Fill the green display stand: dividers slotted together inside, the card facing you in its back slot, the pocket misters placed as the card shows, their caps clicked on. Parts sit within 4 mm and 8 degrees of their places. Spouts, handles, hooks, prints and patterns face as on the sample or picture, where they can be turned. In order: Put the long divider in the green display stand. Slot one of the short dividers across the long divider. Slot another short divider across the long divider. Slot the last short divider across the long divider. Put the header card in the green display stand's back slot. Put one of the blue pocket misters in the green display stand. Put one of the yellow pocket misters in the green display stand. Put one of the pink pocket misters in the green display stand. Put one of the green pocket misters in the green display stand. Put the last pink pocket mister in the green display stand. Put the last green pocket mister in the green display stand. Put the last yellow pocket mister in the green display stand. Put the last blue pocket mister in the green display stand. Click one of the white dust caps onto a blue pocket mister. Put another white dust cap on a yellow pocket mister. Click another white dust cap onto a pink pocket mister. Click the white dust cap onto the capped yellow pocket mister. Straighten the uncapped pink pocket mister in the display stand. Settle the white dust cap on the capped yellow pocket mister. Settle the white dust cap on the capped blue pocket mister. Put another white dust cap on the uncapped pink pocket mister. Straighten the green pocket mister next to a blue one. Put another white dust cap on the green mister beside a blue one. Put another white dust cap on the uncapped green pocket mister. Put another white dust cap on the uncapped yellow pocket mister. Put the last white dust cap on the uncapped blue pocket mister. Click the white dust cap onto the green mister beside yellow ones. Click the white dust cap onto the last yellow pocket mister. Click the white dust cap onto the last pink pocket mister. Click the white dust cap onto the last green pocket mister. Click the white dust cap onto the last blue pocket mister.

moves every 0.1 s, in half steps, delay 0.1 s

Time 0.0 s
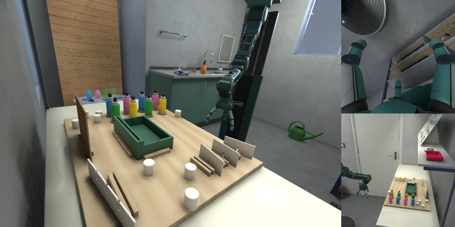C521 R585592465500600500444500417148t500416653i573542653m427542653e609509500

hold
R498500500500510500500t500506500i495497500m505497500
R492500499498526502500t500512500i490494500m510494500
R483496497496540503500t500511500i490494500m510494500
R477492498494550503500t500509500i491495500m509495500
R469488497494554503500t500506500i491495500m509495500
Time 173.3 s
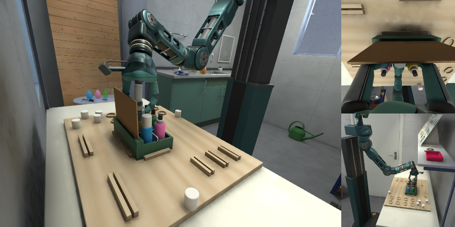C521 R482544359499600501492499600020t500487650i518510652m481511651e527504419

R500532500t500520488
R498522500
R498512500
R498502500
R498494502
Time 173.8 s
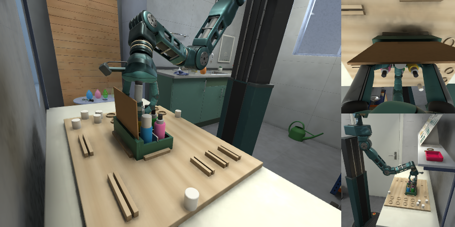C521 R482544358498600501492498600020t500488649i518510651m481511651e527504419

R498492502
R500496500
hold
hold
hold
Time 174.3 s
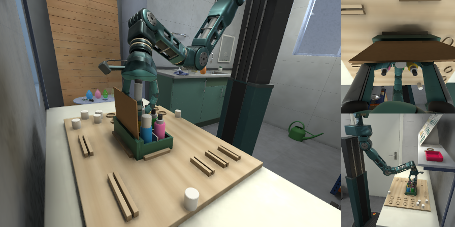C521 R482543359499600502492498600020t500488649i517510651m481511652e527504419

R498500498504500497500t500516491i472484482m529483481
R498502500507500495500t500512493i476486486m526485485
R498504500505498495500t500510495i478488488m523487488
Rt500508495i480489489m520489489
Rt500507496i482490490m519489490
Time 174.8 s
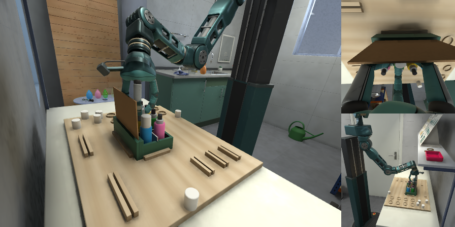C521 R482543359501600505491495599020t500488650i518510652m480511652e525503417

R498502500t500506497i483491492m518490491
Rt500506497i484491492m517491491
Ri485492493m516491492
R498502498t500505497
R497504494502500500500i485492493m515492493
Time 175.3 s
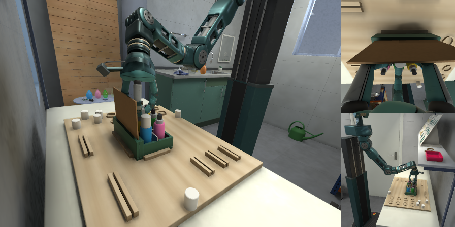C521 R482543359501600505491495599021t500487650i518510652m480511652e525503417

R497504492i485492493
R497506494502500500500t500505498i486492493
hold
R497508496
hold
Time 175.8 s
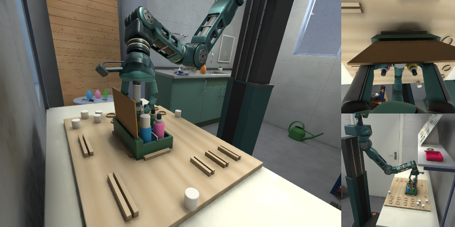C521 R482543358501600506491494599022t500486650i518511652m481511652e525502416

hold
Rt500504498i489494495m511494495
Rt500501500i496498499m504498499
R498508498t500499500i501500500m499500500
Rt500498500
Rt500498500i502501500m499501500
Rt500497500i502501500m498501500
R498502500t500492501i505503500m496503500
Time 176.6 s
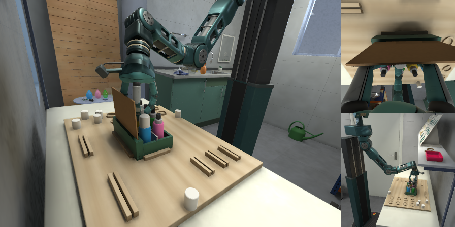C521 R481544358501600506491494599027t500484651i520512652m478513652e525502417

Rt500489501i505503500
Rt500488502i505503500m498501500
Rt500490501i502501500
Rt500492501i499499500
hold
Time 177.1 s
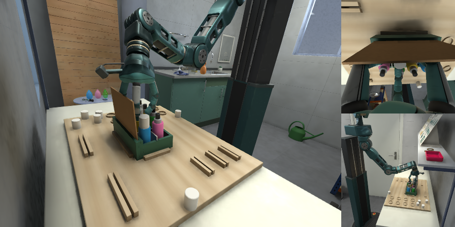C521 R481544358501600506491494599042t500471652i525515652m475514652e525502417

hold
Rt500500501
R500496498
R500480498t500502500m501500500
R498458500t500502500
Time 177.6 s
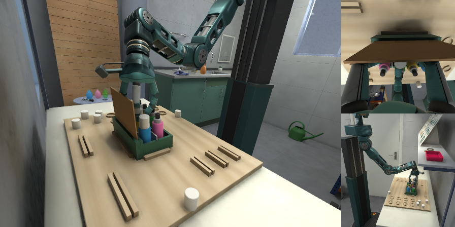C521 R481542358501600506491494599041t500469653i524514652m475514652e525502416

R496430503t500503500
R493412505500502500500
R482410513498502502500
R471424523t500501499
R455460536500500502500
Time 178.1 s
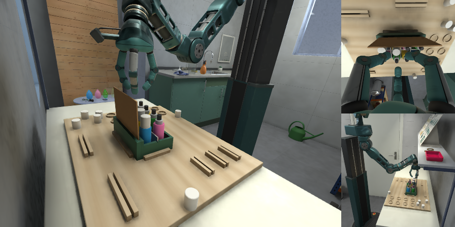C521 R479523360499600505492495600039t500472653i523513652m476514652e521498414

R441494546500502502500
R430516554498502502500
R422522559497502505500
R421524561
R420524559499500504500
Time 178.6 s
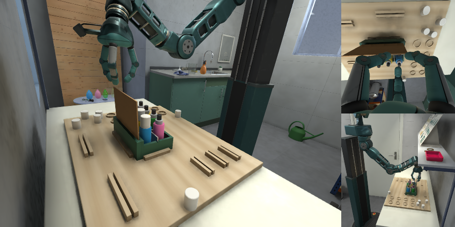C521 R461523374497600503494496600038t500473652i523513652m476514652e512495420

R420524559497502507500
R422526559497502507500
R430530556
R441540548499502504500
R457562533497502505500
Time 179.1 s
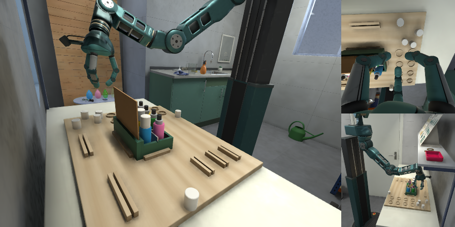C521 R440531390494600502495498600038t500473652i523513652m476514652e503490429

R473586521497502505500
R485598510
R493596507499500504500
R496574503499500504500
R500552500
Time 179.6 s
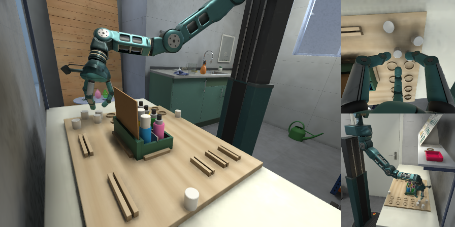C521 R434555394491600500496500600038t500473652i523513652m476514652e501490433

R500526500
hold
hold
hold
R500508498500504498500
R498518498499506496500
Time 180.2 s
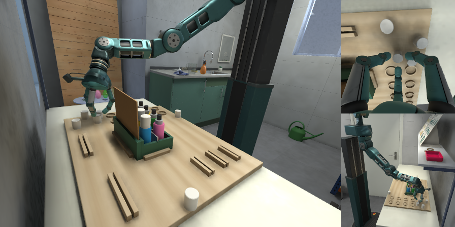C521 R434560394490599499496500600038t500473652i523513652m476514652e500489433

R498522500501506496500
R498518500502506498500
R500510500500504498500
hold
hold
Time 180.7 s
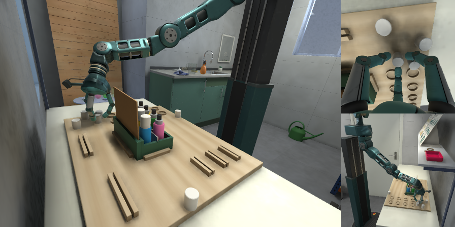C521 R434564394493600500501500600038t500473652i523513652m476514652e497485432

hold
Rt500508500i492496501m507496501
hold
Ri492495500m508495500
Ri495497499m506496499
Rt500502500i493496498m509495498
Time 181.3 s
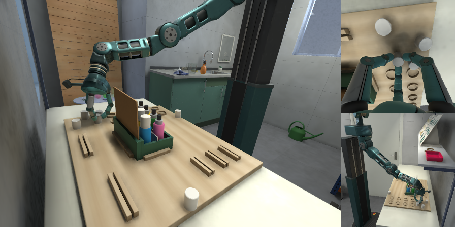C521 R434564394493600500501500600025t500479653i517510654m481511654e497485432

Rt500503500i490494497m511494497
Rt500505500i488493496m512493496
Rt500506499i486492494m514492494
Rt500507497i485491492m515491492
Rt500508495
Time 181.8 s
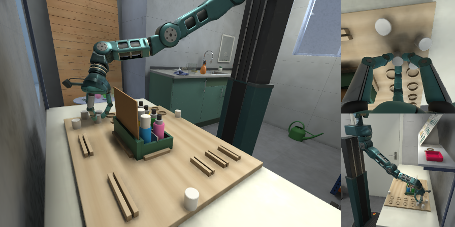C521 R434564394493600500501500600023t500479654i516509654m483510655e497485432

hold
hold
R500480498
R502456498
R504428497
